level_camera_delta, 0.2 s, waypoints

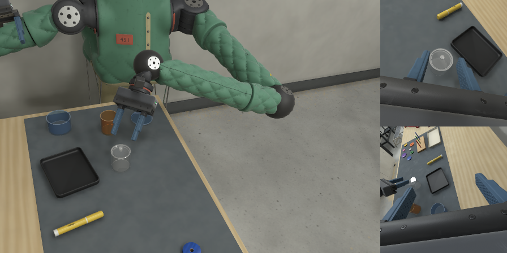R -449 533 892, 39 48 -79, -92 17 -35, 110. L -103 709 776, -23 63 -74, -95 0 30, 50. Camera 818, 7 65 76, 99 -11 0

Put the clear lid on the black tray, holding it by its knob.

R500500500500500500500 L499503498
